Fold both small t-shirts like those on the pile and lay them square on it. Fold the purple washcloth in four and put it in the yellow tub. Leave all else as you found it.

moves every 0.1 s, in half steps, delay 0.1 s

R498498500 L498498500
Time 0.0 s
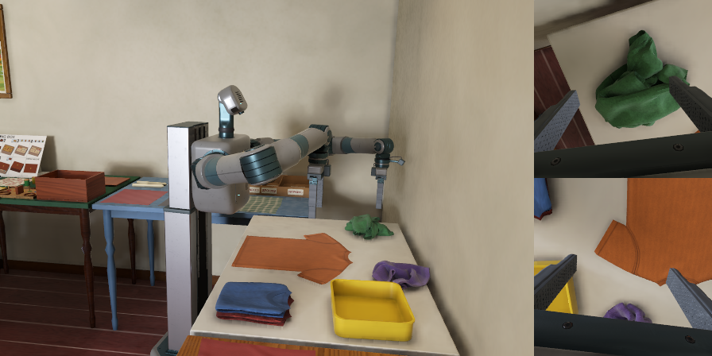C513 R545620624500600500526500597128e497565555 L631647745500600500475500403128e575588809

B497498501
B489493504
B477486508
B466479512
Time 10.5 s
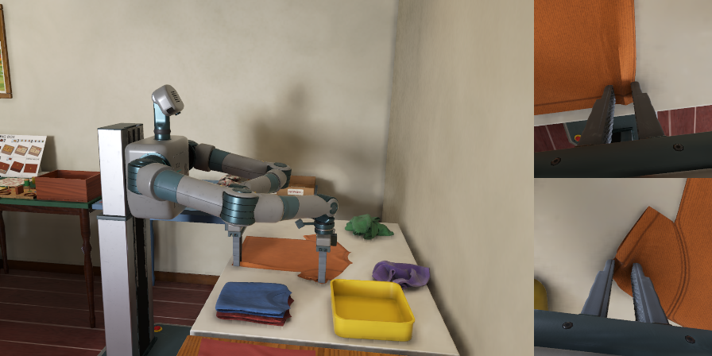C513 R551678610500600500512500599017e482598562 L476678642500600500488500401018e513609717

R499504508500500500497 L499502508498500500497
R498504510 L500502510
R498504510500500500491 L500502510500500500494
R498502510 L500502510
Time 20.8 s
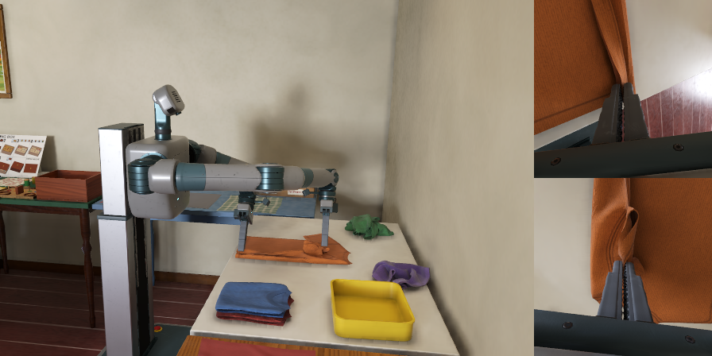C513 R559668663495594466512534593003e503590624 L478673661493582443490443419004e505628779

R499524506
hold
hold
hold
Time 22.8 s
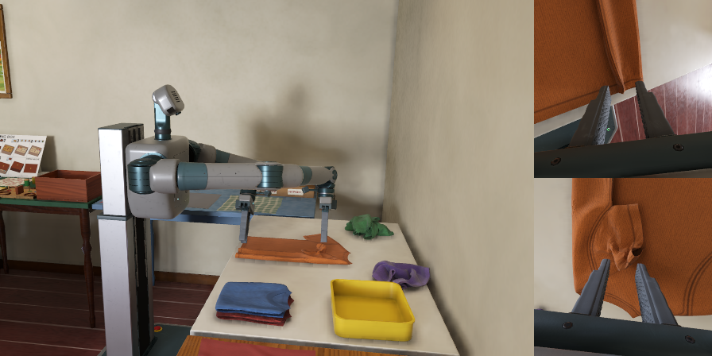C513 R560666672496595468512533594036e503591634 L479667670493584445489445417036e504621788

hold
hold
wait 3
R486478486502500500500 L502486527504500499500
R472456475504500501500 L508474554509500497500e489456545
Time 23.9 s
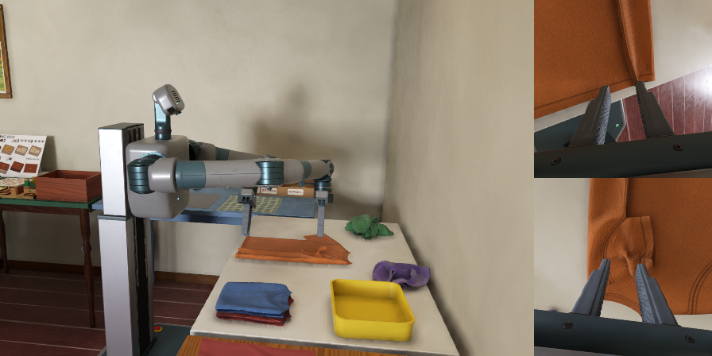C513 R555657668497595470512530595036e503584622 L481662681494587450490450414036e501612797

R415440474508500501500e485456417 L541460598516500499500
R404446481510500502500e483462418 L549462599516500499500
R392456491510500500500 L561462599516500499500
R385466500510502502500 L570466596516500499500
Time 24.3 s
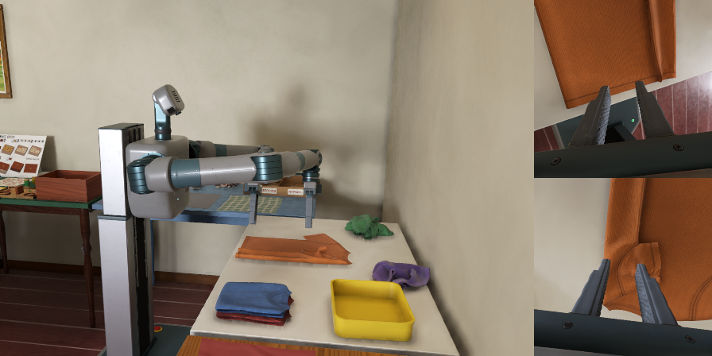C513 R541647663498597475512525596036e500576606 L488655698495591458489458410036e494602810

R381480511510502502500 L583472592516500499500
R379492521510502502500 L592478585518500499500
R380506531510500502500 L601486577519500497500
R380516542510500502500 L609492568519500497500
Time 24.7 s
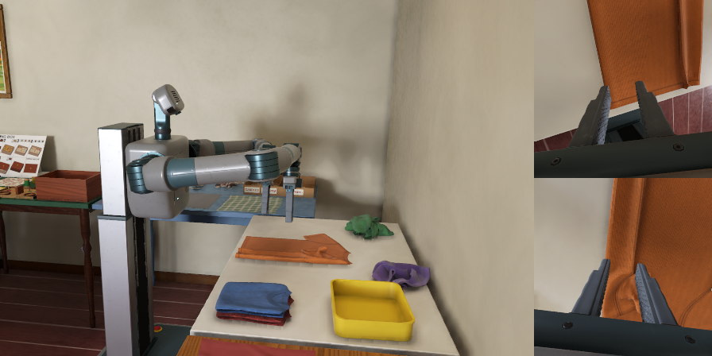C513 R522643664499598481512519597036e497574596 L502650714495594466489466407036e487596819

R387528551510500502500 L615502557519500497500
R394536558510500502500 L620508547519500497500
R404544568510500502500e515528545 L622518534519500497500e541494456
R413550573510500502500 L622524523519500495500
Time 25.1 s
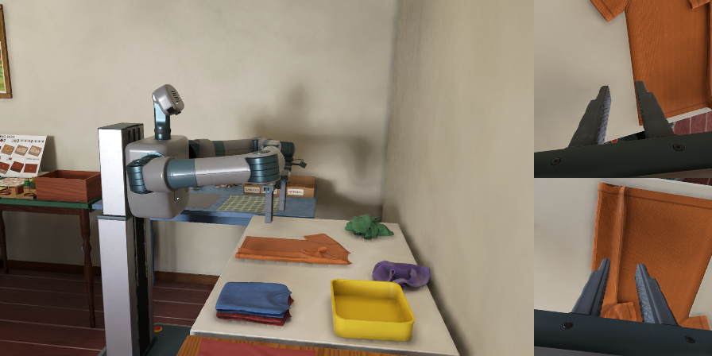C513 R502647672499599486512514598036e498576597 L522650725496597476488476404036e488594818

R425554577510500502500 L618534511517500495500
R435558579510500500500 L613540502517498495500
R449558579510500500500 L605548492517498497500
R461560581510500500500 L598552483517500495500
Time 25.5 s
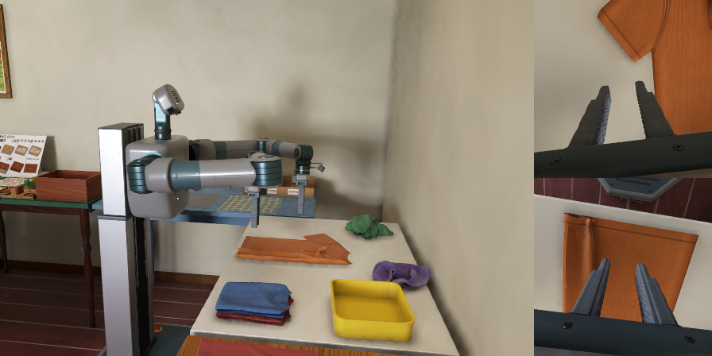C513 R489656686499600491512509599036e501582608 L542655729497599485488485402036e496594808

R473558579510500500500 L587558473515500494500
R481556578508500499500 L576562468515500494500e548518414
R488552573508500499500 L561564463515500496500
R496548566508500499500 L548560463513500496500
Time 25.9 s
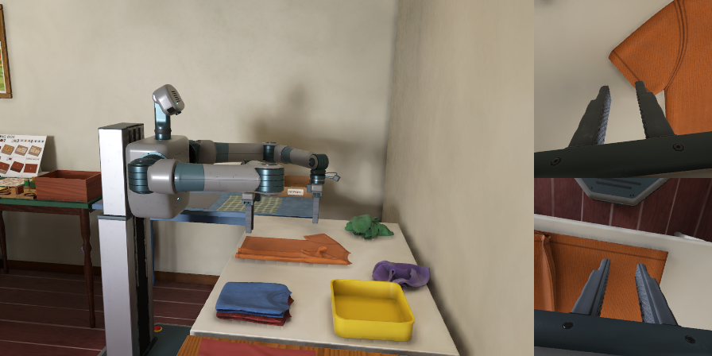C513 R484667699500600496512504599036e503591620 L558665726498600494488494401036e505597795

R499532544 L529542470
L513522484
R499502506
R496498499500500498500
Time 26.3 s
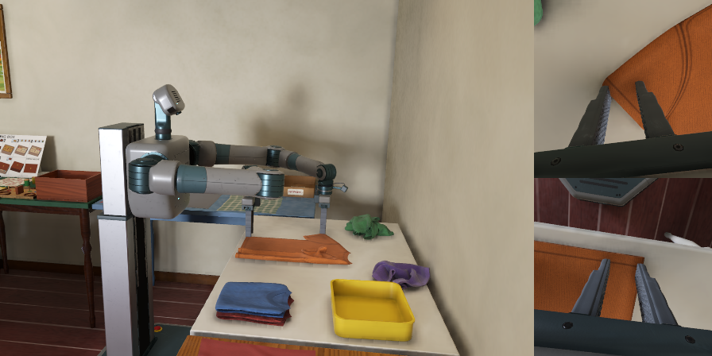C513 R484673709499600500512500599036e503596627 L565673721499600500488499401036e509600785

hold
hold
R500510500500500500496 L500510498500500498497
R502520502500500500494 L502520500500500498494
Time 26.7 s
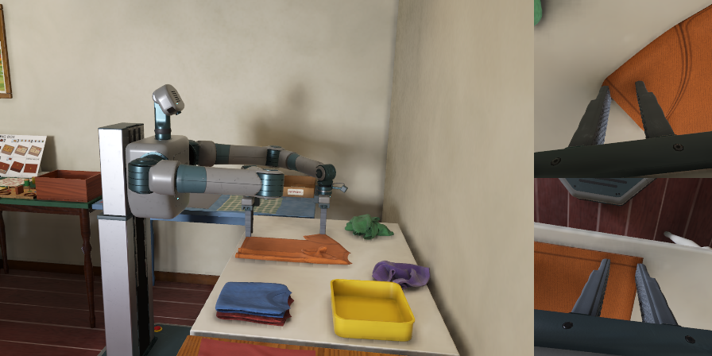C513 R484673709500600500512500599036e503596627 L565673721500600500488499401036e509600785

R501526504 L502526500
R501522504 L502520502
R501516504 L500514500
R500510502502500500495 L498508500502500500495
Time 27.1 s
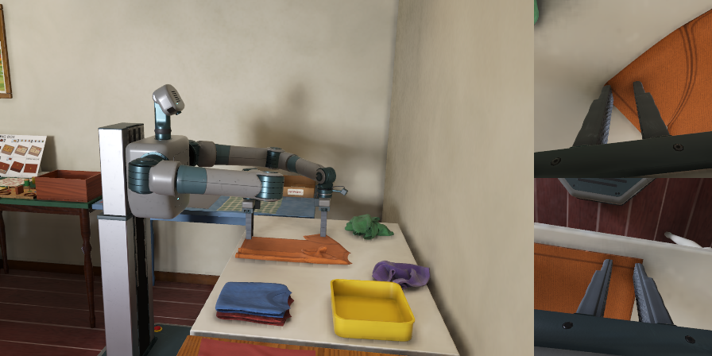C513 R484677709500600499512501599030e503599628 L565677721500600500488500401030e509602785

R498504498500500500492 L498504498
R499504496500500500490 L499502496500500500492
R499504494500500500496 L497502493
R499504494502500500497 L497502493500500500496
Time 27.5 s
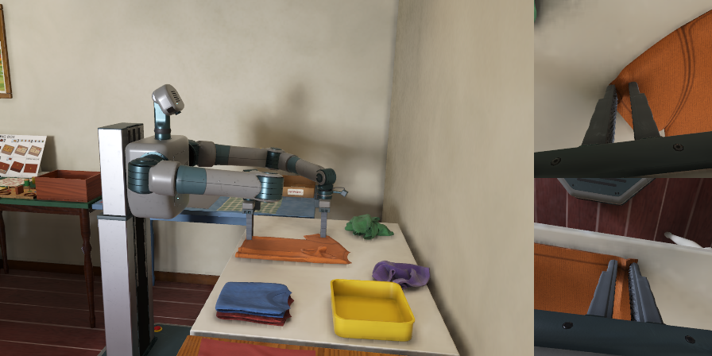C513 R484678710500600499512501599016e502599628 L565678721500600500488500401018e509602785

R497504491 L497502493
R497504491500500498495 L497502491500500500495
R498504489
R497504491500500500497 L497502493500500500497
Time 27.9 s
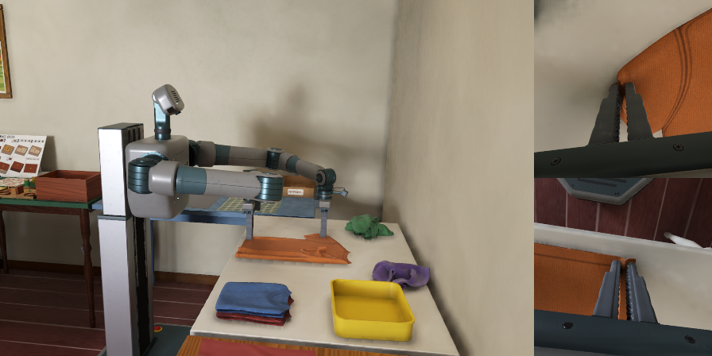C513 R484678709500600500512500599009e503599627 L565678720500600500488500401009e509603784

R497504491 L497502493
R497504491 L497502491
R498502489 L497502491
L497502493
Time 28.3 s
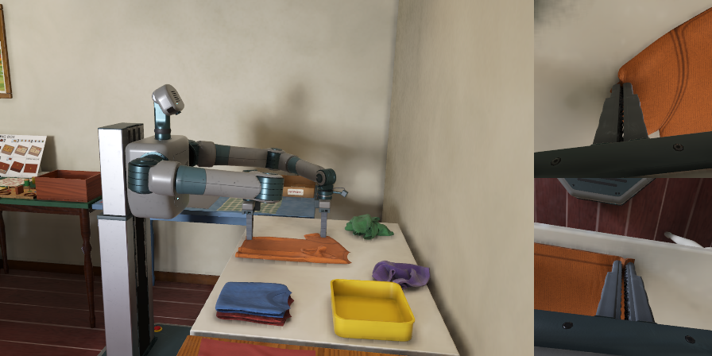C513 R484678708500600500512500599005e503599626 L565678719500600500488500401003e510603783

R497502491498500500490 L497502495
L497502495
hold
hold
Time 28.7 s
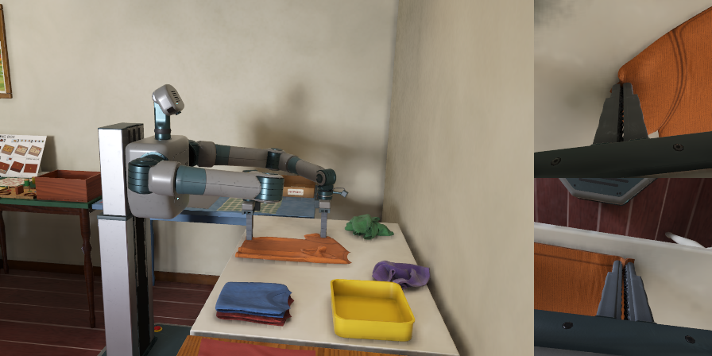C513 R484678707500600500512500599004e503599625 L565678719500600500488500401003e510603783

hold
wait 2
R496498497504500499500 L496490497502500500500
R497492495506500499500 L497476495
R497486495511500498500 L497464491504500499500
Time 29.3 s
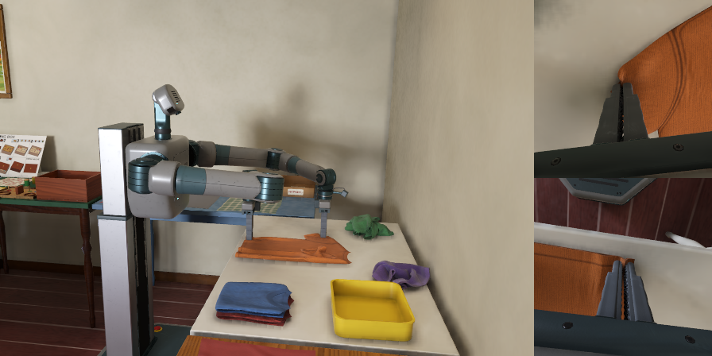C513 R484678707500600500512499599004e503599625 L565677718500600501488501401003e510603783

R497482493511500498500 L498456488506500499500
R497480493512500498500 L495454483508500499500
R497482491512500498500 L495454479508500499495e513472470
R496482487514500500500 L494454473508500499500e514470466
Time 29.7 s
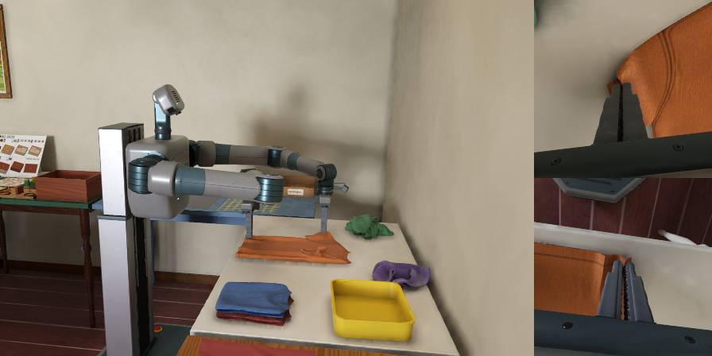C513 R484675706502600507512493599004e503599621 L565670716501600504488504401003e511599781

R496482485514500500500 L495454465508500499500e515472458
R497480483514500498500 L493452456508500499500e516472452
R495478481514500498500 L492454450508500499500
R493482479514500498500 L491458442508500499500
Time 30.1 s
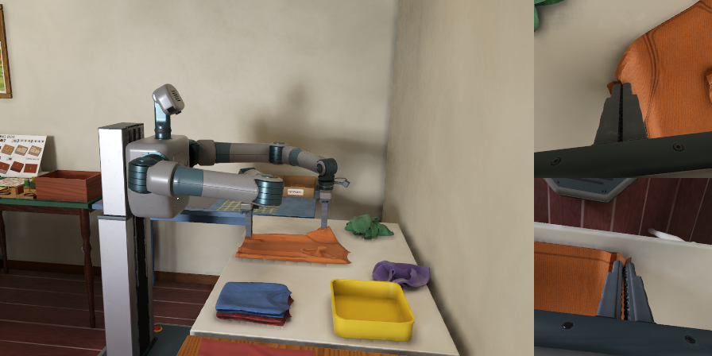C513 R484672704502599515512485598004e502599613 L564663710501600509488509401002e513594775

R494482475514500498500 L492462438508500499500
R496484473516500499500 L493466432509500497500
R497486471516500499500 L491472428511500498500
R495488471516500499500 L490478423511500498500
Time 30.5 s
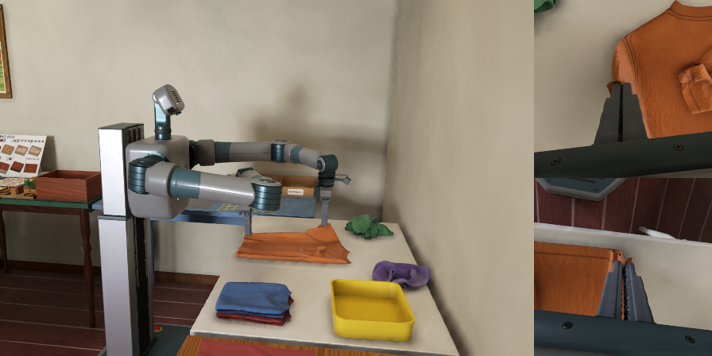C513 R483669700503597524512476596004e500600603 L563657700502599514488514402002e516590764

R493492470516500499500 L490484421510500500500
R493494470516500499500e477514429 L490492423509500497500e508490412
R495496471516500499500 L490498425509500497500
R496498473514500498500 L491506430509500497500
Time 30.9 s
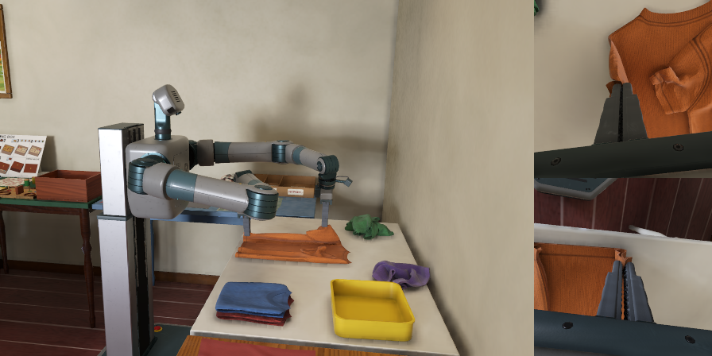C513 R482668695504594533512466593004e497603591 L562655687502598520488520403002e518588749

R496500473514500498500 L490512434508500499500
R496504477515500496500 L491520440508500499500
R493506479517500497500 L493524444509500497500
R495508483515500496500 L494528450509502497500
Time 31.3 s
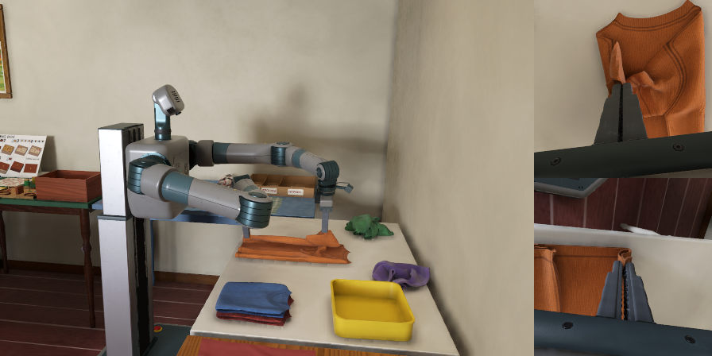C513 R482668690505591542511458590004e492606580 L560657675503597525488525404002e517588735

R496510485514500498500 L492530458507502497500
R498510488512500498500 L493534467506500499500
R497512491512500500500 L496536475506500499500
R497512493512500498500 L497536481506500499500
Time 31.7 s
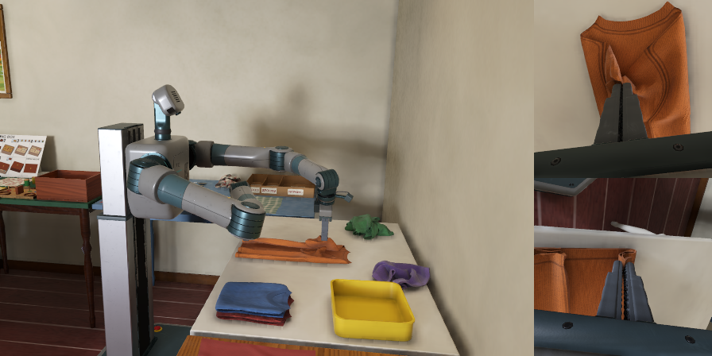C513 R482670687507587549511450586004e486611571 L560663668504596529488529405002e516591724

R497512495512500498500 L496534485507500497500
R496512497511500498500 L497534491507500497500
R498510500510500500500 L497530495
L498520500
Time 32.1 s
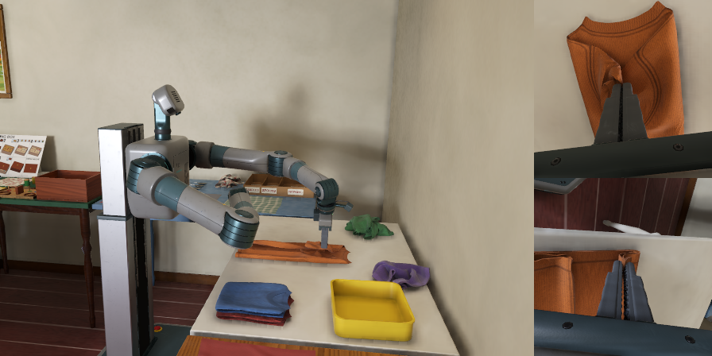C513 R481672686507583555510444582004e481616565 L559669665504594533488533406002e514595717

L498508502
L498500502500500500500
L497498504
R498500502
hold
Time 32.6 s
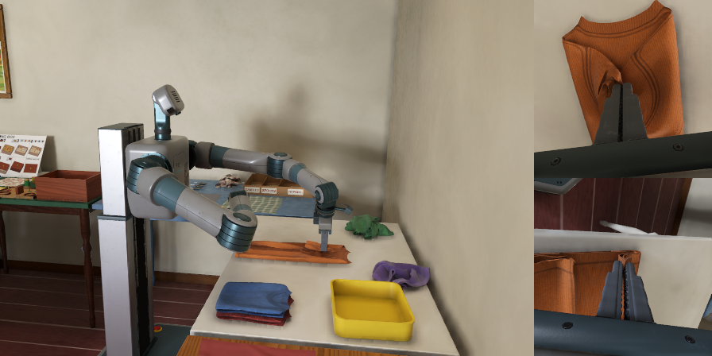C513 R482673686507582557510443581004e480618564 L559671665505594534488534407002e514597716

hold
R497500504 L497498504
R499500506 L499498506e499496496
hold
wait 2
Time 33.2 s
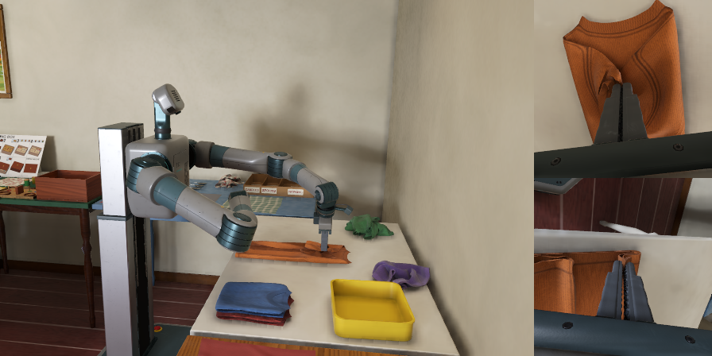C513 R482673686507582557510443581004e480617564 L560671665505594534488534407002e514596716

hold
R498498502
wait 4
L497498495502500500500
R498500500 L494498487
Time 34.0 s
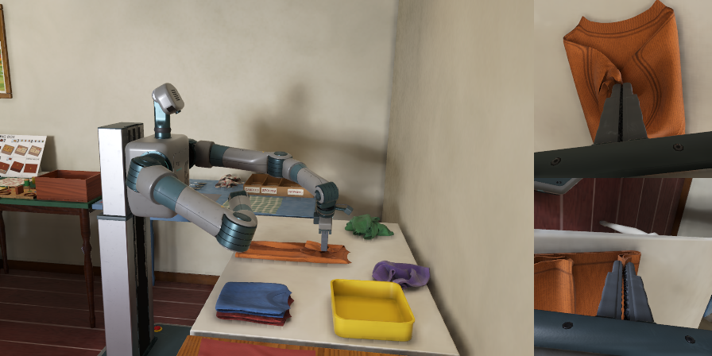C513 R482673687507582557510443581004e479618564 L560671665505594534488534407002e514596716

R498500498 L491500480504500501500
R497500495 L491500480
R497498495 L493500481502500498500
R496498497 L493498481502500498500
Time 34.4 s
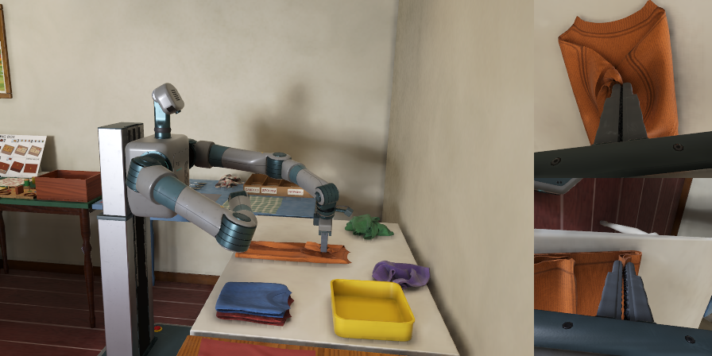C513 R482674686507582557510443581004e479618563 L559671662504593535488536407002e513597711

R498500498 L495498481502500498500
R498500498 L493500481
L496500489502500498500
hold
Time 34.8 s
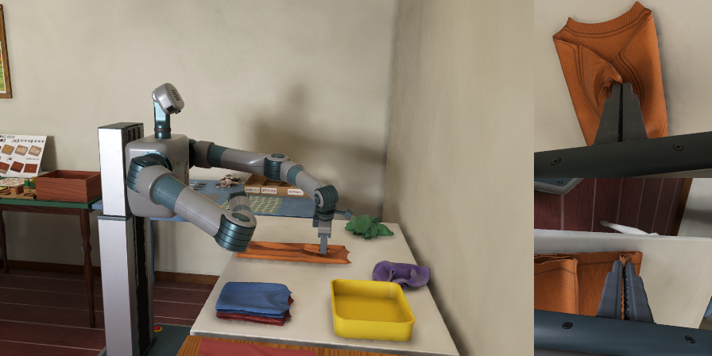C513 R481674685507582557510443581004e478617563 L558671659504593537489537408002e511597706

hold
hold
L498496502
R498498502
hold
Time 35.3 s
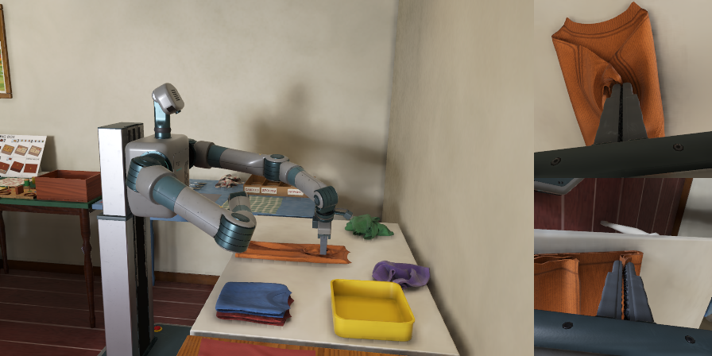C513 R481674685507582557510443581004e478617562 L558672658505593537489538408002e510597705

hold
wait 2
R498498502498500500522 L497498504498500502526
R498500502486500500500 L497500504488500502500
R497500504473500502507 L497500504477500502532
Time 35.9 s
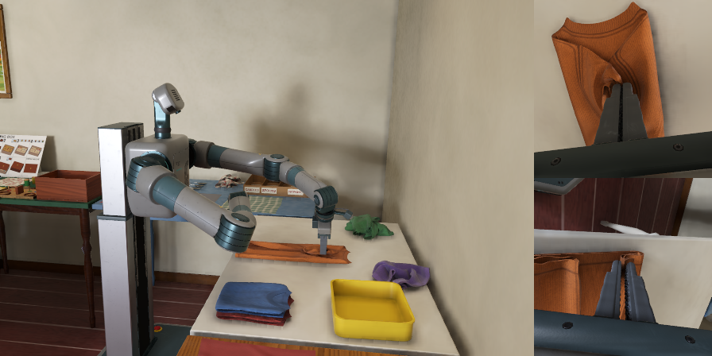C513 R481674685507582557510443581021e478617562 L558671658505593537489537408004e510597705

R499500504461500504500 L499500504467500503500
R499500504455500505500 L500498502461500504500
R499502496452500507500 L497496493461500506500
R496502489452500507500 L493496481463500506500e512512563
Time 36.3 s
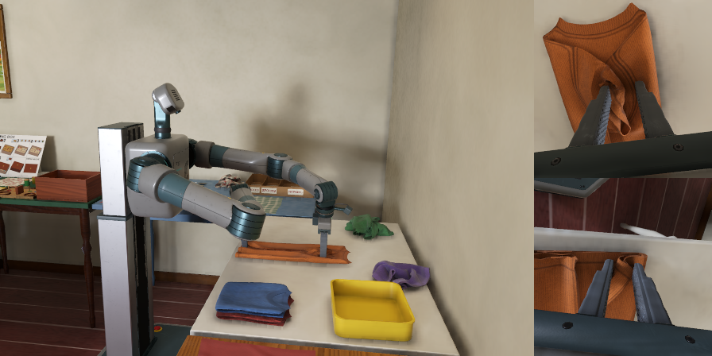C513 R481674685505591540511459591028e488611574 L558672658503598522488522403036e514598718

R496502477455500505500 L491496466471500505500
R495500471459500504500 L493498456477500502500
R493496465463500504500 L492494450
R494488463469500503503 L491488452
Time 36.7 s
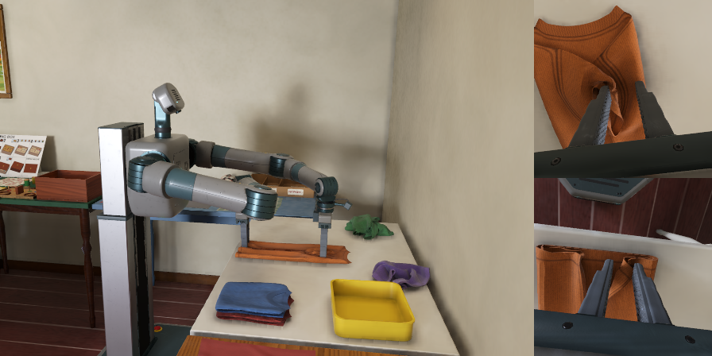C513 R481675682502599515512485598028e496601590 L557672653500600503488503401036e516600726

R493468465479500503500e508450515 L492466462498500500500
R495446467e500446490 L495446479e495490479
R499432465 L495430505e503464507
R506432460 L495426534e508454536
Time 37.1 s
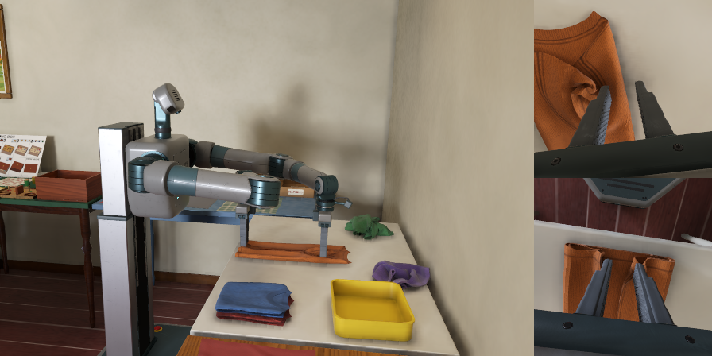C513 R480670676500600500513499599031e498593594 L556667646500600500488500401036e515598721

R516436450 L492430564
R528442440498500500504 L486440585500500500503
R538448427 L482450602
R545454420 L480460612
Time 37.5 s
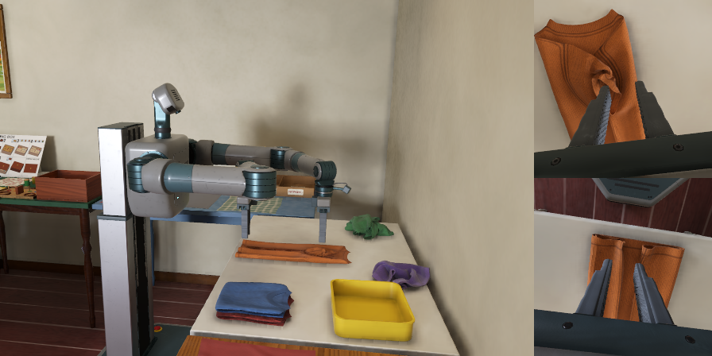C513 R483659668500600500513500599035e495585584 L555656654501600500488500401038e517591731

R548460414 L479468618
R548464413500500500503 L479474620
R544470412 L481482620
R538478413 L483488617
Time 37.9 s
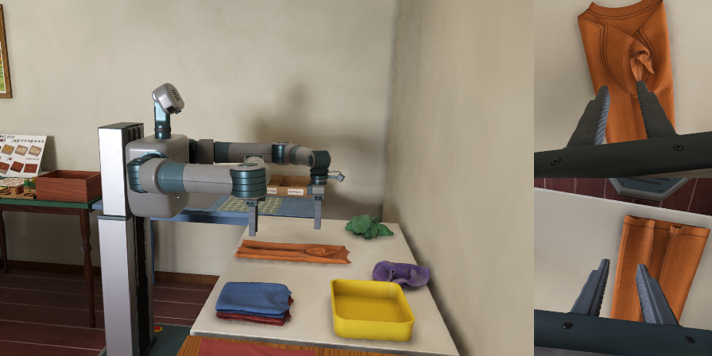C513 R491652653500600500513500599038e487580569 L552650674501600500488500401039e518589752

R530484416e447494429 L489492608e481492594
R520488424 L493494594
R508492447 L496496562
R502496474498500500503 L497498530
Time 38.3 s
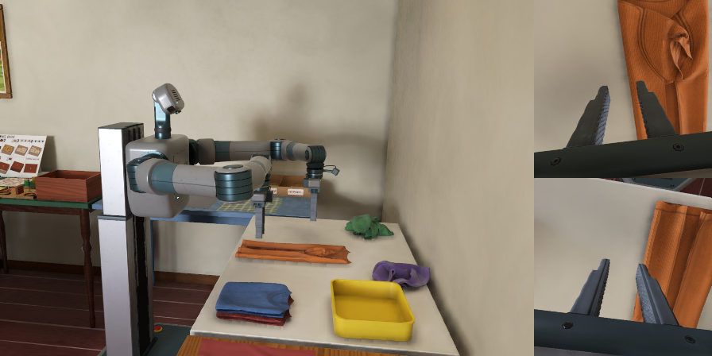C513 R497649639500600501513499599038e477579556 L551648693501600500488500401039e515588770

hold
L500500502
hold
hold
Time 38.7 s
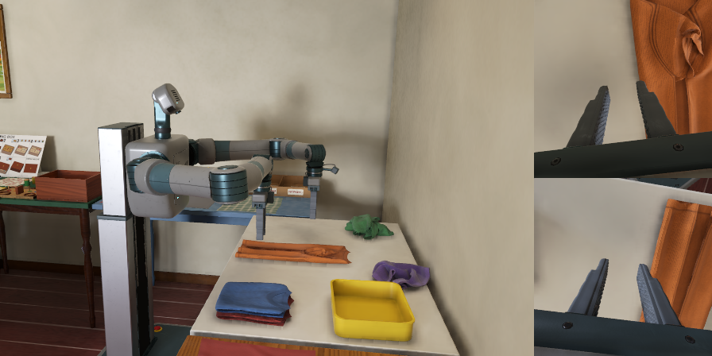C513 R498649635500600500512500599041e475579553 L551648697500600500488500401039e514588773

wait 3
R498496500 L498498500
hold
hold
L498498500
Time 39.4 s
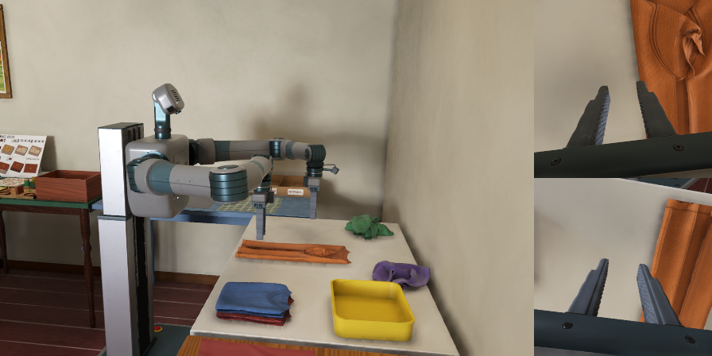C513 R497648635500600500513500599041e475579553 L551648697500600500488500401039e514588773

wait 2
L507508497502510500500
L515520492504520503494
L522532487508530503500
L523538481508534501494
